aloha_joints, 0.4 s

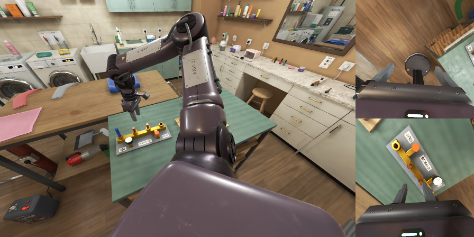R joints -29 126 11 96 -63 29 104, 460 -459 168, 0 1 -100, -20 98 0, 40. L joints 145 20 -123 97 -75 49 158, 469 99 334, 0 0 -100, 0 -100 0, 110. Torso joints 739. Base. Head -70 44. Camera 83 -81 614, 24 -68 -69, -94 -34 0
[2.524, 0.343, -2.147, 1.686, -1.303, 0.850, 2.762, 1.00, -0.510, 2.200, 0.198, 1.668, -1.106, 0.499, 1.814, 0.36, 0.739, 0.000, 0.000, 0.000, -1.228, 0.761]

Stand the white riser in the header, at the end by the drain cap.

[2.524, 0.343, -2.148, 1.685, -1.304, 0.851, 2.761, 1.00, -0.176, 2.043, -0.130, 1.693, -1.188, 0.421, 1.585, 0.36, 0.739, 0.000, 0.000, 0.000, -1.228, 0.761]
